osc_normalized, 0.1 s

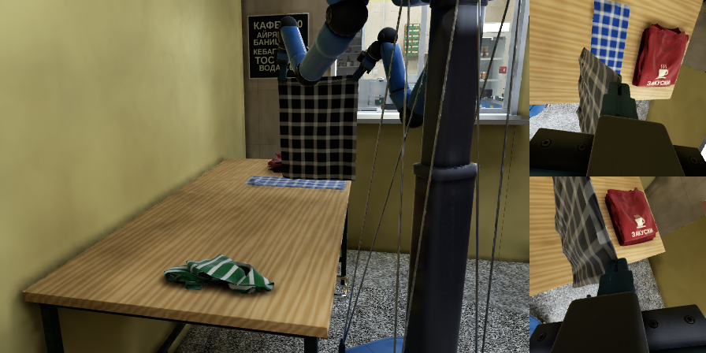R 554 -134 1314, 73 13 -67, 59 -62 52, 3. L 741 122 1318, 37 -5 -93, 75 -57 33, 2. Base. Camera -1037 917 1359, 90 -36 -25, -37 -93 -2

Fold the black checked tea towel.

[0.000, 0.000, 0.000, 0.000, 0.000, 0.000, 1.00, 0.000, 0.000, 0.000, 0.000, 0.000, 0.000, 1.00, 0.000, 0.000, 0.000]
